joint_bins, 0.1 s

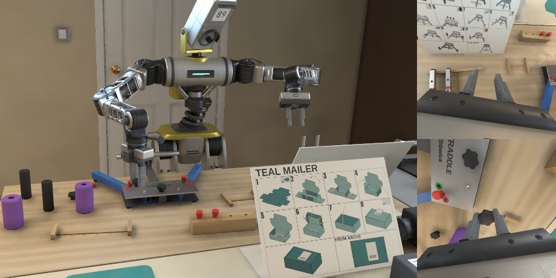R joints 69 41 -65 61 71 -92 -103, 557 -339 112, 0 0 -100, 87 50 0, 29. L joints 77 77 -70 126 72 -69 36, 457 275 253, 57 -15 -81, -26 -97 -1, 36. Torso joints 419. Base. Camera 1925 -550 670, -91 30 -28, 30 95 4

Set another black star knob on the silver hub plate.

125 136 128 143 130 127 107 45 128 128 128 128 128 128 128 84 128 128 128 128
